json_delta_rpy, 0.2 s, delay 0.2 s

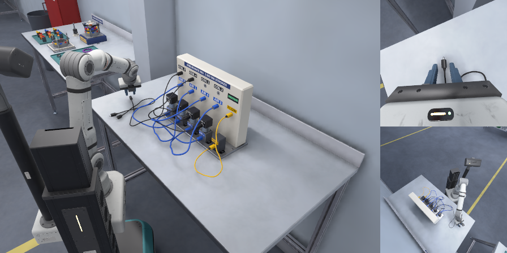R 548 -180 50, 49 9 -87, 17 -99 0, 30. Base. Camera -869 -287 811, 80 -13 -58, -16 -99 0

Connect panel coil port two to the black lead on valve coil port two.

{"arm": {"position": {"x": 2.8, "y": 0.4, "z": -10.1}, "rotation": {"roll": 0.0, "pitch": 0.1, "yaw": -0.2}}}
